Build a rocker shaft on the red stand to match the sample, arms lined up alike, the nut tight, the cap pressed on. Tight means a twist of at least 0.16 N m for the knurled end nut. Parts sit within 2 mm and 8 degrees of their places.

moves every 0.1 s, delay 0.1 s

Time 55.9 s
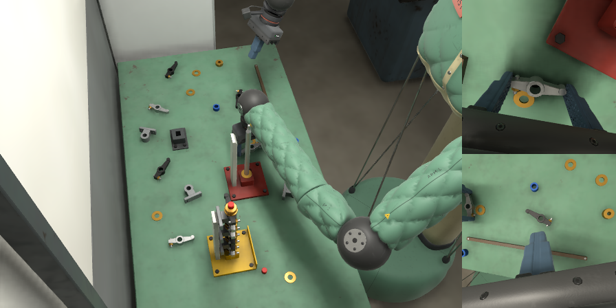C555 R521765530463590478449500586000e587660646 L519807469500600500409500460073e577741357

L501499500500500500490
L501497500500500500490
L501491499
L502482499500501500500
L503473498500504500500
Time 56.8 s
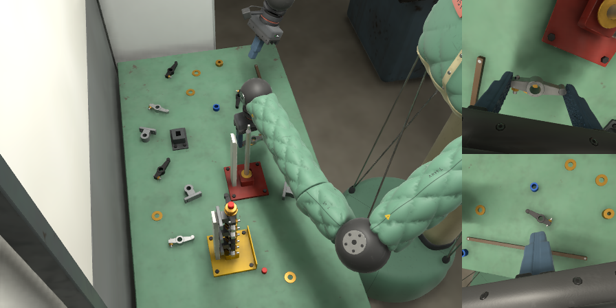C555 R521765530463590478449500586000e587660646 L521793467499600500404499472073e575734352

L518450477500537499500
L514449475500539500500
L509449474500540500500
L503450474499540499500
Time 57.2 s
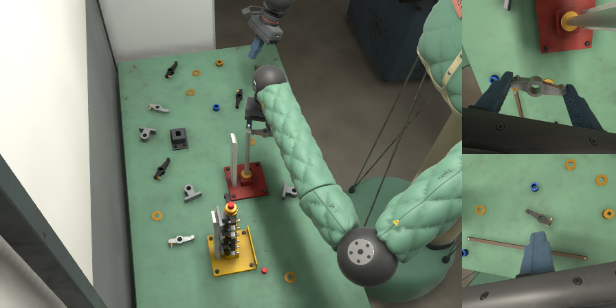C555 R521765530463590478449500586000e587660646 L528770457499600501405499530073e570715336

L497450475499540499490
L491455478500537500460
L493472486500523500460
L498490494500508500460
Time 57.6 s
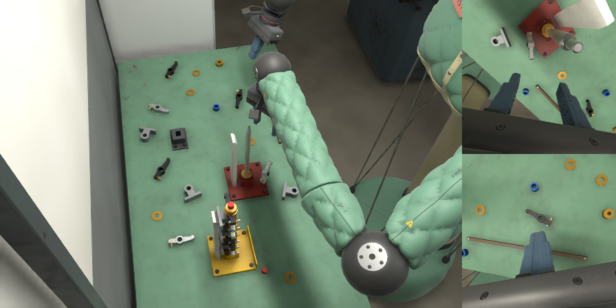C555 R521765530463590478449500586000e588660646 L527753449499600500431500572042e569702329

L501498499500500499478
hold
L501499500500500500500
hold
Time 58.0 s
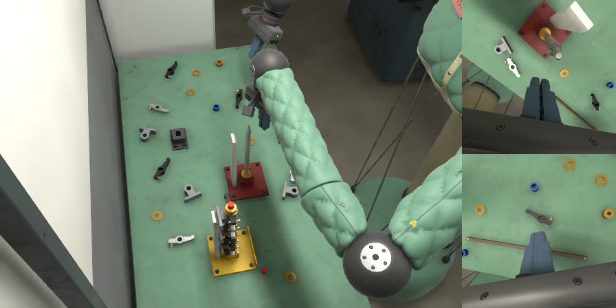C555 R521765530463590478449500586000e588660646 L526750447500600500435500576000e568699328

hold
L505501499499501502540
L509506499497502504540
L517518499493507510540
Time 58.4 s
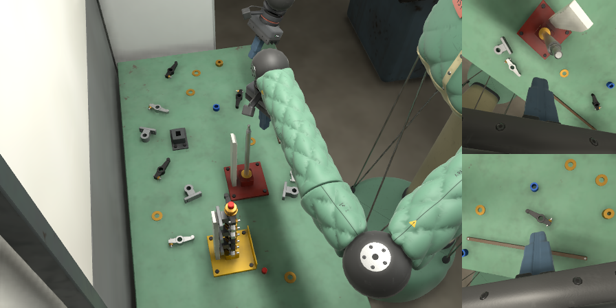C555 R521765530463590478449500586000e588660646 L527751447498600499436500577000e568700328

L524529500489513515540
L528539499486518521540
L528542499486521525540
L527543499488522526525
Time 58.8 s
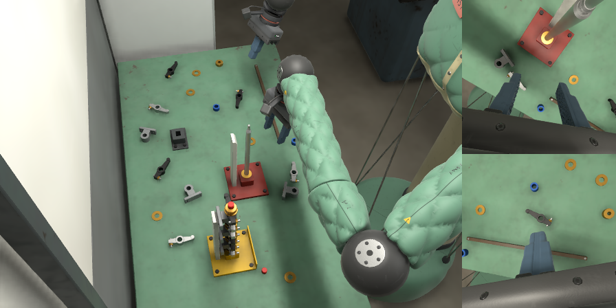C555 R521765530463590478449500586000e588660646 L536765447473595486453500588073e568703331

L525542499490522525500
L523542498493522525500
L521542498496523523500e507512499
L517540498498522515500
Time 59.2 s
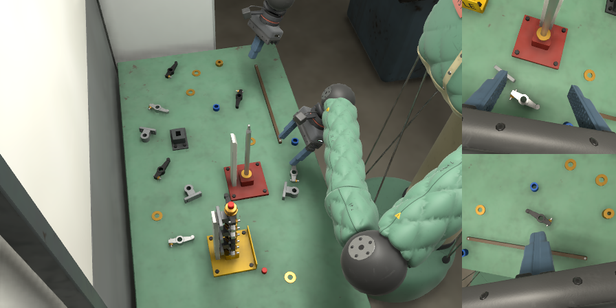C555 R521765530463590478449500586000e587660646 L546783447437577490483500599087e571709331

L512537498500520508500
L507528498500516503500
L503519498500511501500
L501509500501506500500
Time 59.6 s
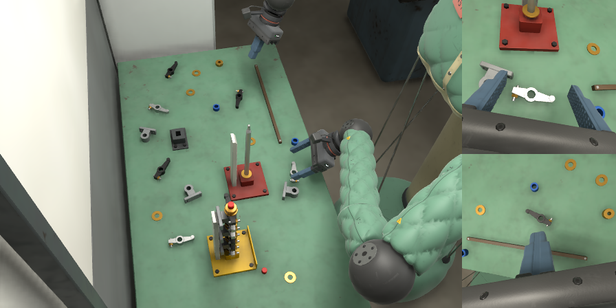C555 R521765530463590478449500586000e587660646 L550797446428569507510501599087e573709328

hold
hold
hold
hold
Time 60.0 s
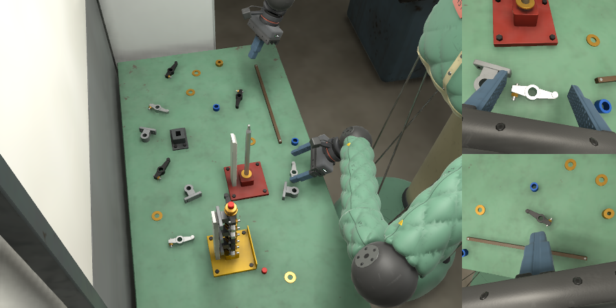C555 R521765530463590478449500586000e588660646 L550799446429570510513500599087e574709328

L501503499
L501507499
L501508499
L501507499
L501507499
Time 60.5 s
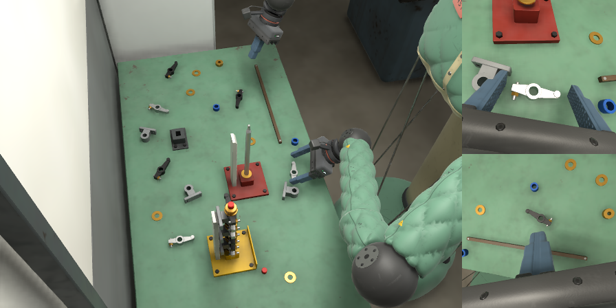C555 R521765530463590478449500586000e587660646 L550801446429570510513500599087e574710328

L501507500
L501506500
L502504499500501500460
L502502499500501500460
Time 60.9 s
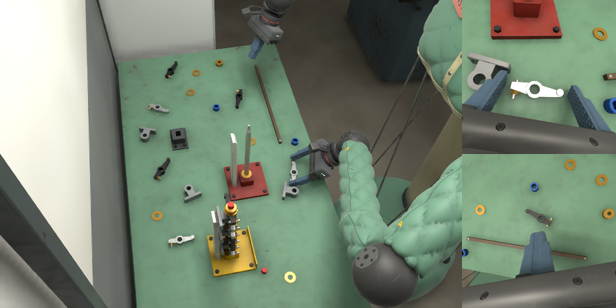C555 R521765530463590478449500586000e587660646 L550805446429570510513500599087e575712328

L501499499500500501460
Le496498504
hold
L501499500500500500460
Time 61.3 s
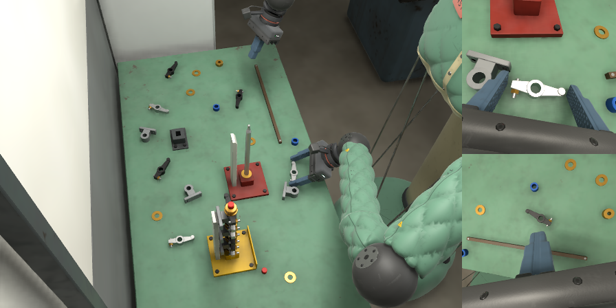C555 R521765530463590478449500586000e587660646 L550805446428569510514500599073e574712329

L501498500500500500490
L501491499500500500490
L501481499500500500490
L501469499500499500500
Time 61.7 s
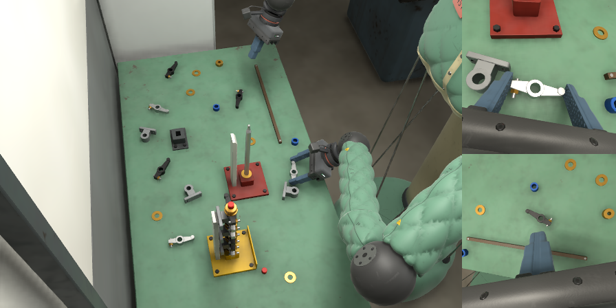C555 R521765530463590478449500586000e587660646 L550803446429569510514500599073e574710328

L499459499500497500500
L494449498500495500500e491475496
L489443497500494500500e488469497
L481439496500493500500
